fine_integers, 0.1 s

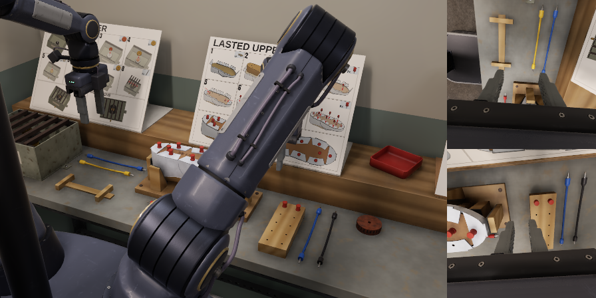R 535 -187 143, 0 0 -100, 1 -100 0, 22. L 485 289 200, 0 0 -100, 100 1 0, 54. Base. Camera -352 -447 689, 80 35 -49, 40 -91 1
53547,-18743,14304,-31378,-150,34,2164,48490,28856,20019,-22093,-22303,13,5431,0,0,0

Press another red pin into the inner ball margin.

53988,-21788,9926,-31402,-159,12,2164,48520,28868,20008,-22087,-22297,2,5431,2,8,-1
